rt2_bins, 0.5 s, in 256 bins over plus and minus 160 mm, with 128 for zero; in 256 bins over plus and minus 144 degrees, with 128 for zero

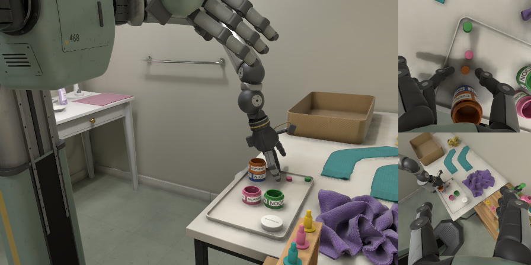R 499 -179 444, 50 56 -66, 68 -73 -10, 126, tips 0 -75 145, 23 74 147, 0 74 147, -23 74 147. L 578 218 28, 35 -1 -94, 0 -100 1, 39, tips 0 29 145, 23 -103 129, 0 -27 146, -23 -98 133. Camera 584 -709 473, -24 91 -33, 97 24 -4

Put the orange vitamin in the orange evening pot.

0 128 128 128 128 128 128 0 128 128 128 128 128 128 128 128 128 128 128 128 128 128 123 128 128 128 207 128 123 127 128 131 131 128 135 127 128 131 130
